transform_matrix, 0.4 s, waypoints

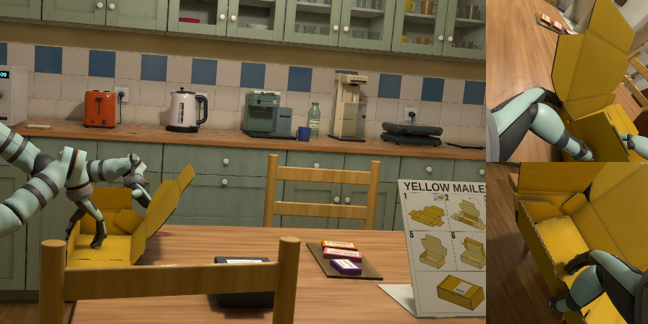R 502 -48 26, -32 -11 -94, 88 33 -34, 53, tips 13 8 104, 18 74 105, 4 74 105. L 617 102 71, -36 -88 -31, -85 18 49, 81, tips 14 9 104, 18 -90 104, 3 -90 105. Base. Camera 738 -1514 460, 11 98 -14, 99 -10 8
right matrix: -0.348 0.882 -0.317 0.502 0.937 0.331 -0.110 -0.048 0.008 -0.336 -0.942 0.026; gripper: 0.053; thumb: 0.013 0.008 0.104; index: 0.018 0.074 0.105; middle: 0.004 0.074 0.105
left matrix: 0.376 -0.852 -0.364 0.617 -0.445 0.179 -0.878 0.102 0.813 0.492 -0.312 0.071; gripper: 0.081; thumb: 0.014 0.009 0.104; index: 0.018 -0.090 0.104; middle: 0.003 -0.090 0.105
base: 0.000 0.000 0.000

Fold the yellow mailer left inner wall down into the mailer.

right matrix: -0.352 0.868 -0.351 0.499 0.936 0.326 -0.133 -0.051 -0.001 -0.376 -0.927 0.013; thumb: 0.012 0.009 0.104; index: 0.018 0.076 0.106; middle: 0.004 0.076 0.105
left matrix: 0.474 -0.853 -0.218 0.590 -0.417 0.000 -0.909 0.089 0.776 0.521 -0.356 0.081; index: 0.018 -0.089 0.105
